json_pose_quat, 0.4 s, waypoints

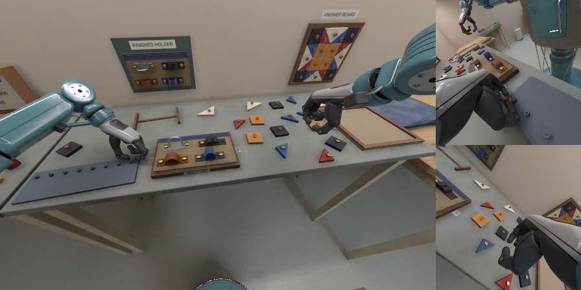R 473 -309 132, 0 0 -100, 100 0 0, 4, tips 18 33 107, 18 61 108, 6 44 74. L 539 214 8, -26 5 -96, 19 98 0, 11, tips 18 -28 106, 18 -66 108, 6 -44 74. Base. Head -9 46. Camera 206 -12 382, 69 -11 -72, -15 -99 0
{"right": {"position": [0.473, -0.309, 0.132], "rotation": [0.001, -0.708, -0.706, -0.001], "gripper": 0.004, "thumb": [0.018, 0.033, 0.107], "index": [0.018, 0.061, 0.108], "middle": [0.006, 0.044, 0.074]}, "left": {"position": [0.539, 0.214, 0.008], "rotation": [0.135, -0.093, -0.986, -0.014], "gripper": 0.011, "thumb": [0.018, -0.028, 0.106], "index": [0.018, -0.066, 0.108], "middle": [0.006, -0.044, 0.074]}, "base": [0.000, 0.000, 0.000], "head": [-0.153, 0.798]}

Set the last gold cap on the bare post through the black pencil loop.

{"right": {"index": [0.018, 0.060, 0.108], "middle": [0.006, 0.043, 0.074]}, "left": {"position": [0.539, 0.214, 0.007], "gripper": 0.005, "thumb": [0.018, -0.032, 0.106], "index": [0.019, -0.061, 0.108]}}
